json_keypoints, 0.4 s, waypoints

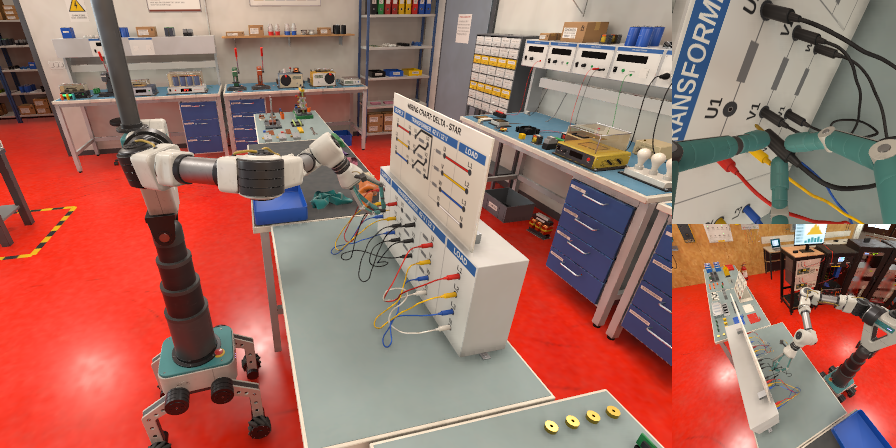R 715 -189 1037, 60 -4 -80, -78 17 -60, 15, tips 0 -21 200, 10 2 196, -10 1 196. Base. Camera 258 -1279 1619, 24 85 -48, 96 -28 -1
{"arm": {"points": [643.1, -183.9, 1133.1, 728.9, -191.8, 1047.7, 701.8, -186.0, 1027.0], "thumb": [0.0, -20.6, 199.8], "index": [10.3, 1.5, 196.2], "middle": [-10.1, 1.4, 196.1]}, "base": [0.0, 0.0, 0.000]}

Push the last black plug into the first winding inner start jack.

{"arm": {"points": [678.9, -184.4, 1122.1, 761.4, -189.7, 1034.5, 745.6, -188.6, 1021.9], "thumb": [0.0, -20.9, 199.7], "index": [-7.7, -1.0, 189.6], "middle": [7.7, -0.9, 189.8]}, "base": [0.0, -0.7, 0.000]}
